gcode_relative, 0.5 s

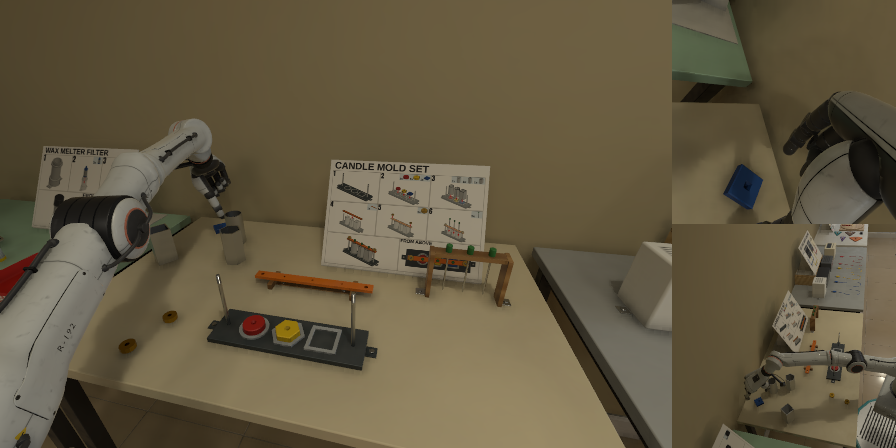R 776 509 90, 20 -13 -97, 52 85 -1, 62, tips 21 9 177, 22 123 179, 9 62 105, -14 57 93, -31 56 84. Base. Camera 157 -332 495, 77 46 -44, 51 -86 -2

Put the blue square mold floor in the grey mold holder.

G91 G1 X1.3 Y2.4 Z-30.3 A-0.4 B-0.3 C1.6 S62.0
